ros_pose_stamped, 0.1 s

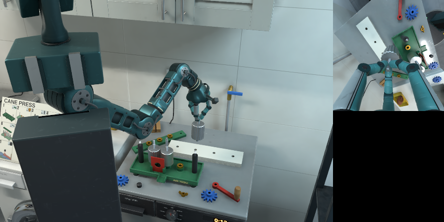R 387 -470 1121, 3 -7 -100, -3 100 -7, 3, tips 0 -9 152, 9 5 151, -8 5 152. Base. Camera -782 -109 1929, 83 -16 -54, -20 -98 -2
pose: {position: {x: 0.3869, y: -0.4699, z: 1.1207}, orientation: {x: -0.013, y: 0.999, z: -0.034, w: 0.012}}
gripper: {position: 0.0031}
thumb: {thumb_x: 0.0000, thumb_y: -0.0094, thumb_z: 0.1517}
index: {index_x: 0.0091, index_y: 0.0052, index_z: 0.1509}
middle: {middle_x: -0.0083, middle_y: 0.0048, middle_z: 0.1524}
base: {forward: 0.0000, left: 0.0000, turn_left: 0.000}

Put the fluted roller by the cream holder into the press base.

pose: {position: {x: 0.3996, y: -0.4440, z: 1.0790}, orientation: {x: -0.013, y: 1.000, z: -0.012, w: 0.004}}
gripper: {position: 0.0342}
thumb: {thumb_x: -0.0020, thumb_y: 0.0194, thumb_z: 0.1308}
index: {index_x: -0.0200, index_y: -0.0078, index_z: 0.1289}
middle: {middle_x: 0.0287, middle_y: -0.0202, middle_z: 0.1114}
base: {forward: 0.0001, left: 0.0000, turn_left: 0.000}
